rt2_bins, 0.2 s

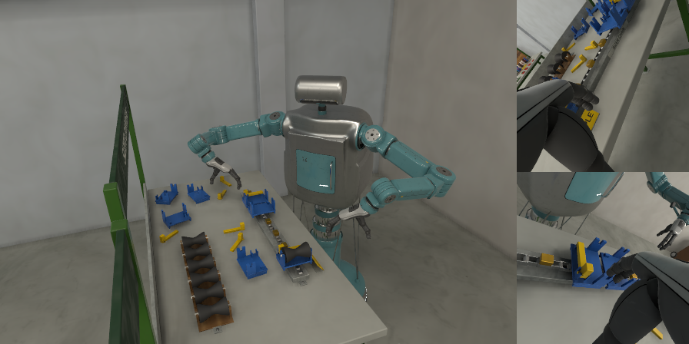R 424 -299 130, -2 -2 -100, -27 96 -1, 96, tips 15 -22 118, 21 115 119, 4 115 120. L 442 296 86, 0 0 -100, -34 94 0, 96, tips 15 22 118, 21 -115 119, 5 -115 120. Base. Camera 1491 703 849, -72 -55 -42, -59 81 -5

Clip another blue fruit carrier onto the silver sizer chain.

0 130 89 124 130 126 97 0 128 128 128 128 128 128 128 128 128 128 128 128 128 128 128 0 128 128 128 128 128 128 128 128 128 128 128 128
